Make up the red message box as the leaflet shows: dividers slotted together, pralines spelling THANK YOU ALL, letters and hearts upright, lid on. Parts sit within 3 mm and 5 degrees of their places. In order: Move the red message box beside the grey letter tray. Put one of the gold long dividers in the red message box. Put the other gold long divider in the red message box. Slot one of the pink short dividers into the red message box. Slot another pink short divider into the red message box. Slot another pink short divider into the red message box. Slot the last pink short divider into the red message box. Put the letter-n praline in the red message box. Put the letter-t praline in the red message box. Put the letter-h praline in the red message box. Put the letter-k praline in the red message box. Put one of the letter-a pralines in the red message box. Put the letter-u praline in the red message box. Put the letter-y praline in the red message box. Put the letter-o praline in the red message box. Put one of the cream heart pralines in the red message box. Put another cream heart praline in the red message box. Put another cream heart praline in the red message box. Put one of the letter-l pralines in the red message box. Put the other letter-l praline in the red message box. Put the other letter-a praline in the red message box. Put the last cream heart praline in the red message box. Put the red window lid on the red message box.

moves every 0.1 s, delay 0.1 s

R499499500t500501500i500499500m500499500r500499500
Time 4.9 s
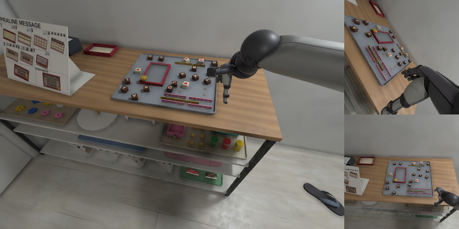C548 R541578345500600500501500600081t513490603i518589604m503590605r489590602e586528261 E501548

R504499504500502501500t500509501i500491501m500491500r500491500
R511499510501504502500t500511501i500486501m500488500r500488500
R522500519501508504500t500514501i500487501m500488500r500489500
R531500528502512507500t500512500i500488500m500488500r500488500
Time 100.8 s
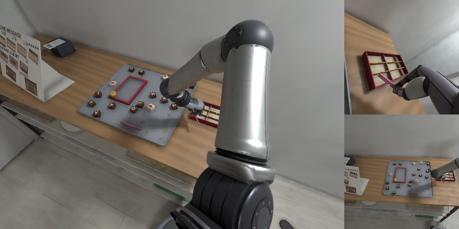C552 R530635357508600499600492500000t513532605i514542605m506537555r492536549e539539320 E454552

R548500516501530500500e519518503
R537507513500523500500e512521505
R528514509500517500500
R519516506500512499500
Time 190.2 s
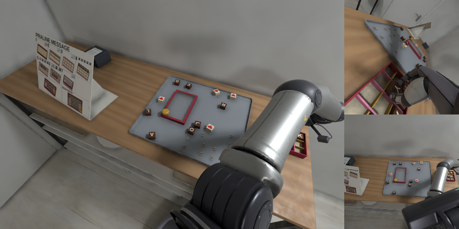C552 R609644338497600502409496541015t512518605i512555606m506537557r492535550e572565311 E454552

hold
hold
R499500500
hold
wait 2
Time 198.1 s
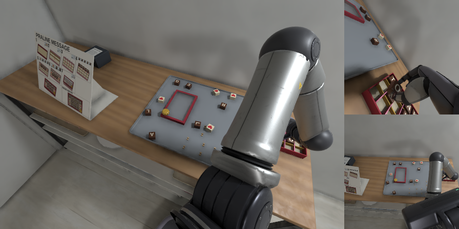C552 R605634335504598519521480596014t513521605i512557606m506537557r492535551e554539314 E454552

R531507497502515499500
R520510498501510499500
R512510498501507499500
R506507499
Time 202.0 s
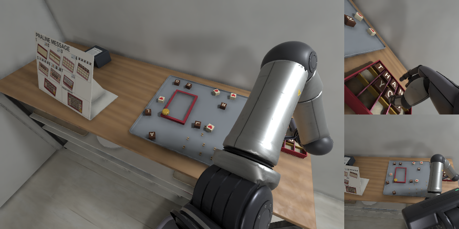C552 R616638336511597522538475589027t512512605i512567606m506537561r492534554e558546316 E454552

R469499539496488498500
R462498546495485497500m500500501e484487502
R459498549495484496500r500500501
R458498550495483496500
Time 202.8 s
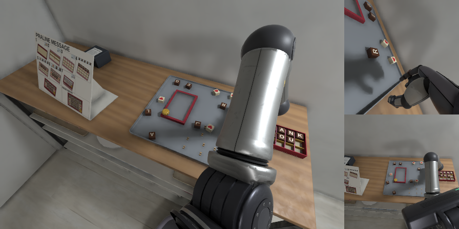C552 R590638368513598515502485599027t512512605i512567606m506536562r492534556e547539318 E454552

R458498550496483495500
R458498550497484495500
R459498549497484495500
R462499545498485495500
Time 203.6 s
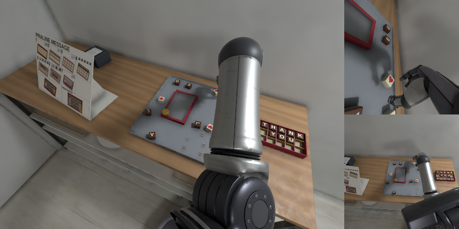C552 R564639401520597512465496593027t512512605i512567606m506536562r492534556e538548324 E454552

R492510509500496499500
R495506505
R497503502
hold
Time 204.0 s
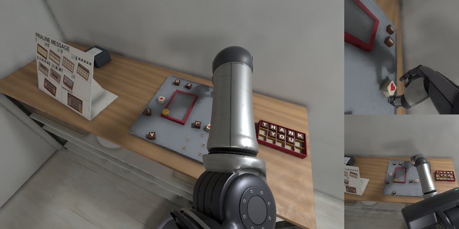C552 R560642405521597513460497592027t512512605i512567606m506536562r492534556e536554326 E454552

hold
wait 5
R500499498
hold
hold
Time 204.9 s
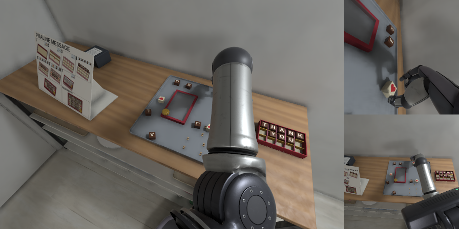C552 R560642405521597513460496592027t512512605i512567606m506536562r492534556e536554326 E454552

R500499499
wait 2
R500504498t500505500i500494500e505503500
R501509498e507507500
R501510498t500505500i500493500
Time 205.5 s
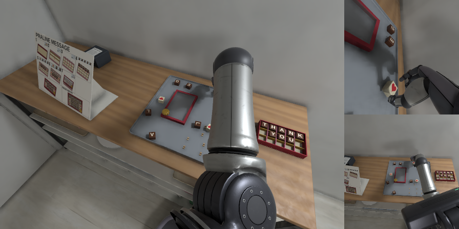C552 R561644404521597513460496592022t512515605i512563606m506536562r492534556e538555326 E454552

R500507498t500505500i500492500
Rt500505500i500492500
Rt500505500i500492500
Rt501501500i501496499
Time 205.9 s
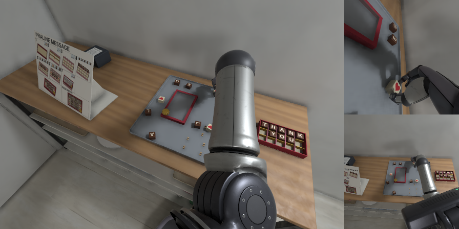C552 R561646404521597513460496592015t512519605i512557606m506536562r492534556e538556326 E454552

Rt500505499i501492498m500500498r500500498
R500498499i501493498m500500497
R500496499t501509498i501493498r500500497
R499492499t501508499m500500497
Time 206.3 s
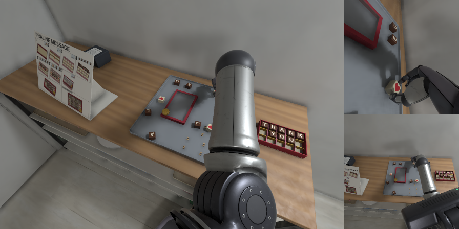C552 R561646404521597513460496592015t512518605i512555606m506537560r492534554e538556326 E454552

R499487499
R500478498m500500498r500500498
R501472498500501500500
R501477498
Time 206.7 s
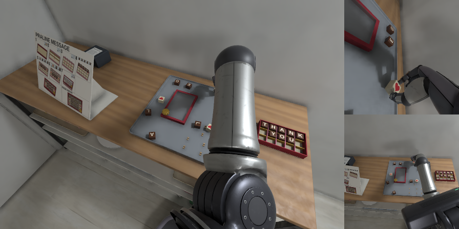C552 R561640404520597513460496592014t513519605i513555606m506537558r492534552e537553326 E454552

hold
hold
R500499499
hold
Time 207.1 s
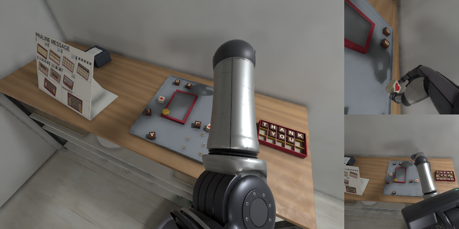C552 R561636404521597513461496592014t513519605i513555606m506537557r492534551e535550325 E454552

R501498497
R506493492501502500500
R514489484501505500500
R525490472502508500500e518476487
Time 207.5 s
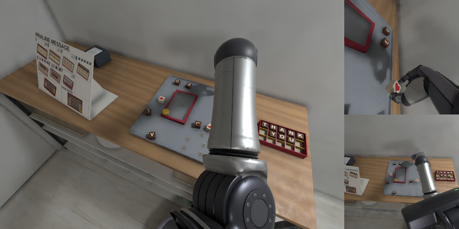C552 R563635402521597513463496593014t513519605i513555606m506537557r492534551e536549325 E454552

R534494461502511500500e523475485
R541498453503513501500e522478485
R544500450503514501500
R545500450503515501500
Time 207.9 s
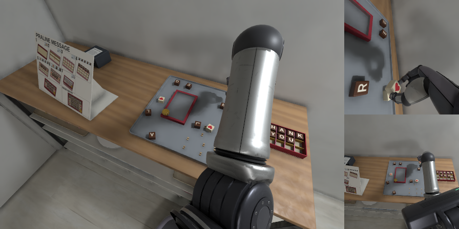C552 R575634389522597513476492597014t513519605i513555606m506537557r492534551e542540320 E454552

R546500450503515500500
R546499450503515500500
R546499450503515500500
R545499450503515500500
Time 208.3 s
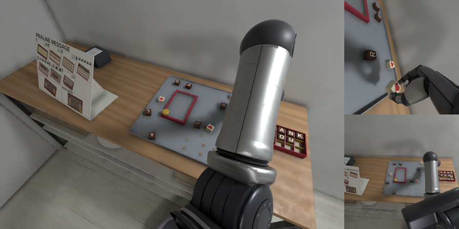C552 R594634368523596513497488599014t513519605i513555606m506537557r492534551e546537317 E454552

R545499450504515499500
R545500450504515499500
R546499450503515499500
R546500450503515499500
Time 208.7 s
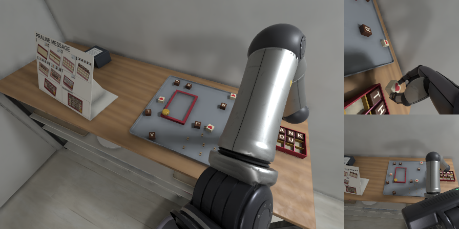C552 R611634350526596512515483597014t513519605i513555606m506537557r492534551e551539316 E454552

R544499451503515499500
R540499455503514499500
R536500460503512499500e519513495
R529504469502510499500
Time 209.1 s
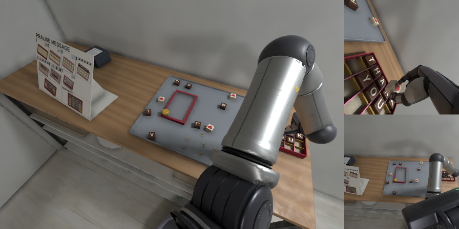C552 R627634334529595511532479592014t513519605i513555606m506537557r492534551e558544315 E454552

R521508476501507499500
R513510484501505499500
R508509490
R504507494500502499500
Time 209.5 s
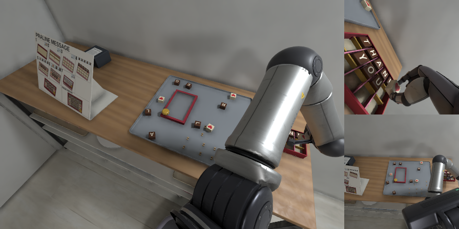C552 R633636327530595511538478590014t513519605i513555606m506537557r492534551e561548314 E454552

R502503497
hold
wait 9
R498499501
hold
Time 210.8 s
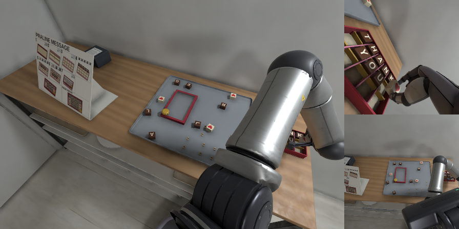C552 R634638326531595510539478589014t513519605i513555606m506537557r492534551e563549314 E454552

hold
hold
R499504501499501501500
R499509502498501501500
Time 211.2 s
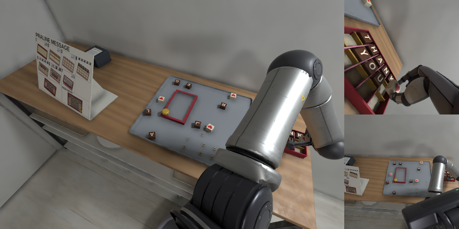C552 R634638327531595510539478589014t513519605i513555606m506537557r492534551e563549314 E454552

R499515502
R499517501
R499515500
R499509500
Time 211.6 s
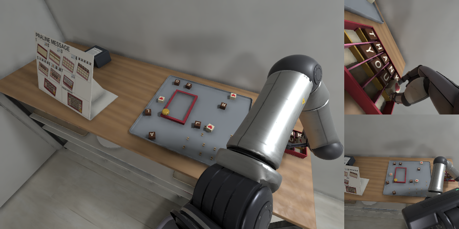C552 R634644327530595508540480589014t513519605i513555606m506537557r492534551e564552314 E454552

R499504500
R499501500
R499500500
hold
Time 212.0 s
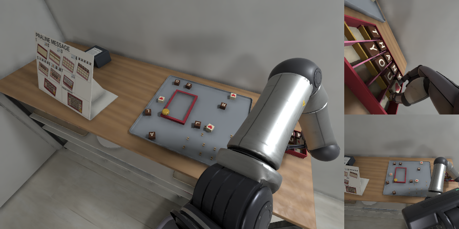C552 R634646327530595508540480589014t513519605i513555606m506537557r492534551e565554314 E454552

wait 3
Rt501505499i501495499m500500499r500501499
R499499499t500501500i500499500m500500499r500501500
Rt500499500i500501500m500500501r500499500
R499498500t500498500i500502500m500500501r500499501
R499494500t500496500i500503500
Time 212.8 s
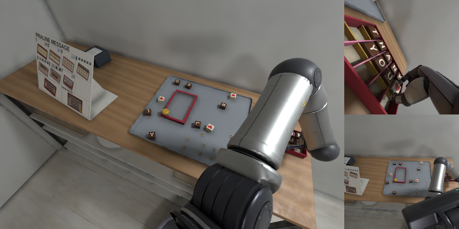C552 R634645327530595508540480589016t512518605i513557606m506537557r492534551e565554314 E454552

R499488500t500495500i500505500
R498480500t500493500i500510500m500500502r500500502
R497476500500498500500t500496499i500508499m500500503r500500503
R492481501500494501500m499500504r500500503
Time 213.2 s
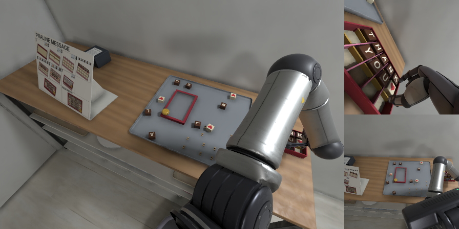C552 R634641327530595508540480589026t512512605i513564606m506537559r492534552e564551314 E454552

R487490502500488502500
R478497504499480502500r500500501
R471499505499473502500m500500501r500500501
R465499506499467503500e502500499
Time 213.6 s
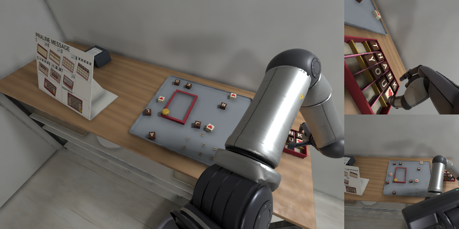C552 R627637329526596514519481596028t512511604i513567605m505537562r492534555e562549315 E454552

R462499507498465503500e502500499
R461499508498463503500e502501499
R461499508497463503500
R461499508497463503500
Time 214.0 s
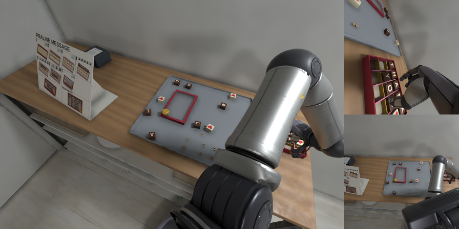C552 R615637332516597520481483597028t512511604i513567605m505537562r492534555e562549315 E454552

R461499508497463503500
R461499509497463502500
R462499509496463501500
R461499509496464501500
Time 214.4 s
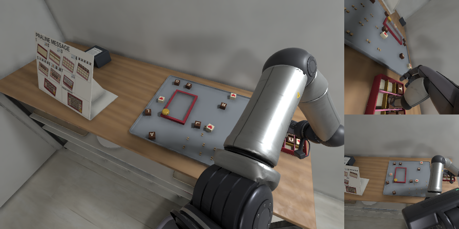C552 R599637335503598520436487575028t512511604i513567605m505537562r492534555e560549316 E454552

R461499509496464501500e491496504
R461499509497464500500e490495504
R461499509497463500500e488496505
R461499509496463499500e485496506
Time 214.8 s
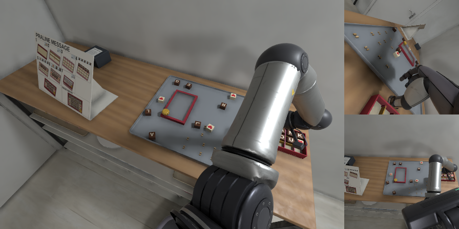C552 R586638338495599516411489545028t512511604i513567605m505537562r492534555e557548317 E454552

R460499509496463499500
R460499509496464498500
R461499509497464498500
R461499509497464498500
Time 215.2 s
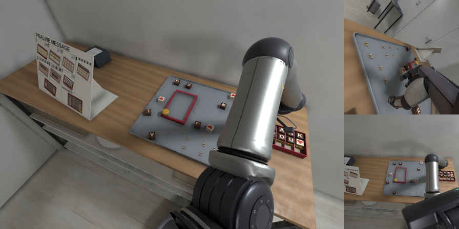C552 R572638341492599508400492500028t512511604i513567605m505537562r492534555e550546320 E454552

R460499509497464498500
R460499509498464497500
R460499509498464497500e469499506
R463499508499467497500
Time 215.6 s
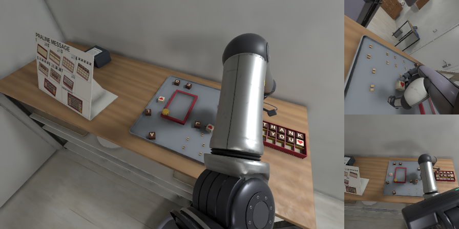C552 R558638344493600501410494456028t512511604i513567605m505537562r492534555e540545323 E454552

R468500506499471497500
R474505505499477498500
R480509503499483498500
R487511502500488499500
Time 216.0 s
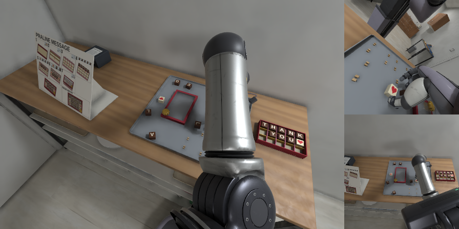C552 R547639347497600498431496428028t512511604i513567605m505537562r492534555e529546325 E454552

R492510501500493499500
R496507500500496500500
R497504500500498500500
hold
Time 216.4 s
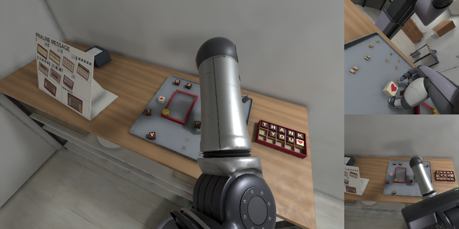C552 R544642347498600497438496422028t512511604i513567605m505537562r492534555e526549326 E454552

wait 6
R500499498
hold
hold
R500499499
hold
hold
